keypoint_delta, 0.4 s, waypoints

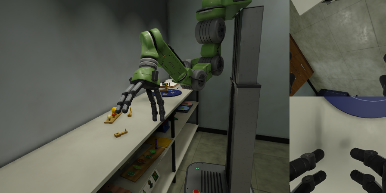R 50 332 1548, -6 100 8, 94 8 -34, 36, tips 18 -26 147, 18 26 147, -18 27 147, -18 -26 147. L -23 191 516, -19 87 -46, 74 44 52, 126, tips 18 74 147, 18 -74 147, -18 -74 147, -18 74 147. Base. Camera 437, -2 25 97, 100 7 0

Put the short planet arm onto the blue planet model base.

R501499498495500503503501500t500500500i500500500m500501499r500499500 L501501498500499499499499502 B511574625
